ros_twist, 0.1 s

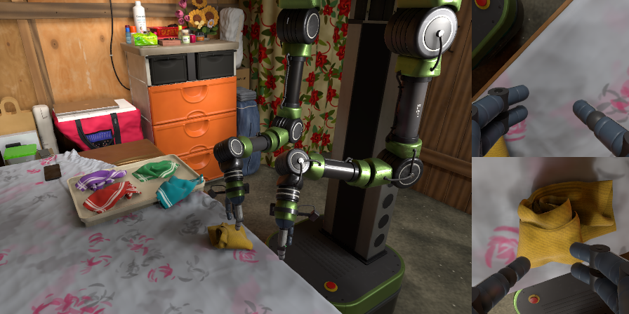R 454 -46 559, -2 -3 -100, -27 -96 3, 40, tips 0 -29 146, 12 28 147, -12 28 147. L 430 170 592, 0 0 -100, 74 67 0, 45, tips 0 32 146, 12 -30 146, -12 -30 147. Base. Camera 919 709 1192, -48 -77 -41, -85 53 0

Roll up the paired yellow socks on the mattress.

right_twist: {linear: {x: 0.027, y: 0.052, z: -0.037}, angular: {x: -0.52, y: 0.18, z: -0.18}}
right_gripper: {position: 0.040}
right_thumb: {thumb_x: 0.000, thumb_y: 0.000, thumb_z: 0.000}
right_index: {index_x: 0.000, index_y: 0.000, index_z: 0.000}
right_middle: {middle_x: 0.000, middle_y: 0.000, middle_z: 0.000}
left_twist: {linear: {x: 0.000, y: 0.000, z: 0.000}, angular: {x: 0.00, y: 0.00, z: 0.00}}
left_gripper: {position: 0.045}
left_thumb: {thumb_x: 0.000, thumb_y: 0.000, thumb_z: 0.000}
left_index: {index_x: 0.000, index_y: 0.000, index_z: 0.000}
left_middle: {middle_x: 0.000, middle_y: 0.000, middle_z: 0.000}
cmd_vel: {linear: {x: 0.000, y: 0.000}, angular: {z: 0.00}}
